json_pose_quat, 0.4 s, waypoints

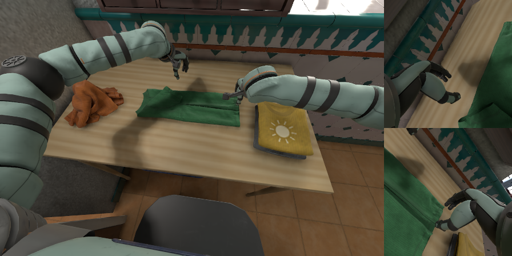R 570 -103 858, 9 0 -100, 100 0 9, 40, tips 13 13 105, 17 66 106, 4 66 105. L 660 133 880, 0 0 -100, -91 42 0, 40, tips 13 -13 104, 18 -66 105, 3 -66 105. Base. Head 8 48. Camera 179 11 1275, 49 9 -87, 13 -99 -3
{"right": {"position": [0.570, -0.103, 0.858], "rotation": [0.033, 0.705, 0.708, 0.030], "gripper": 0.040, "thumb": [0.013, 0.013, 0.105], "index": [0.017, 0.066, 0.106], "middle": [0.004, 0.066, 0.105]}, "left": {"position": [0.660, 0.133, 0.880], "rotation": [0.002, -0.539, 0.842, 0.000], "gripper": 0.040, "thumb": [0.013, -0.013, 0.104], "index": [0.018, -0.066, 0.105], "middle": [0.003, -0.066, 0.105]}, "base": [0.000, 0.000, 0.000], "head": [0.138, 0.839]}

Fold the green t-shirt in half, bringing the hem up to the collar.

{"right": {"rotation": [0.033, 0.705, 0.708, 0.029], "gripper": 0.041, "thumb": [0.012, 0.012, 0.105], "index": [0.018, 0.067, 0.105]}, "left": {"position": [0.659, 0.133, 0.880], "rotation": [0.001, -0.539, 0.842, 0.001]}}
